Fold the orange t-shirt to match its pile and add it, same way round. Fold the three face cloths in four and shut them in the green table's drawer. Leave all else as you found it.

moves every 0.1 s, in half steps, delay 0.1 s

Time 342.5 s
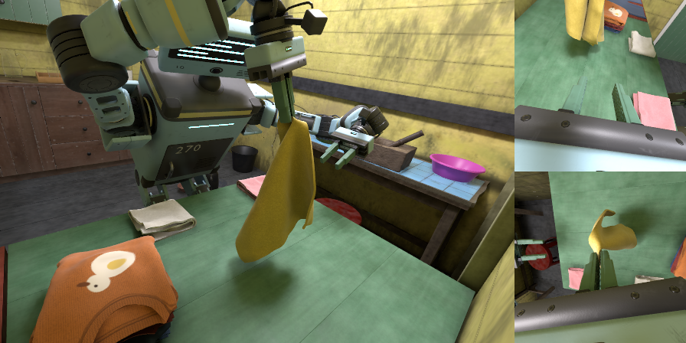C524 R518523364533594502442521421004e431506364 L559560410434550443435500576040e585557514

hold
hold
hold
hold
hold
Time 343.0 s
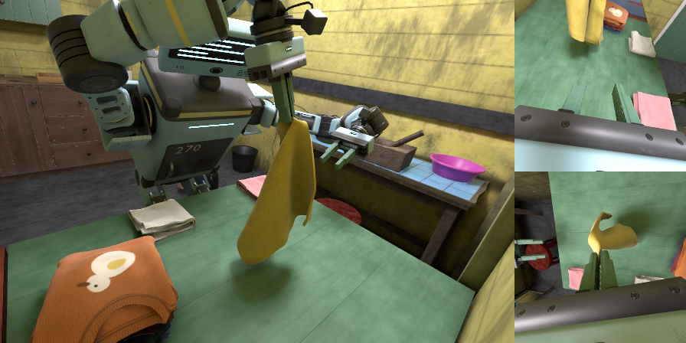C524 R518523364533594502442521421004e431506364 L559560410434550443435500576040e585557514

hold
hold
hold
hold
hold
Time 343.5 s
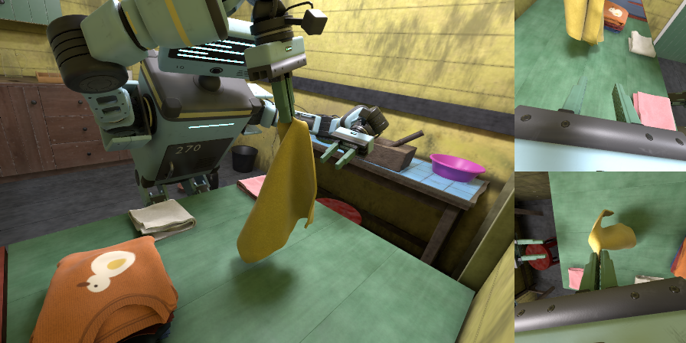C524 R518523364533594502442521421004e431506364 L559560410434550443435500576040e585557514

hold
R500498500500496500500
R500496500497492501500 L498500499
R499496502496486500500 L499500497500502500500
R499494502494480499500 L497500496
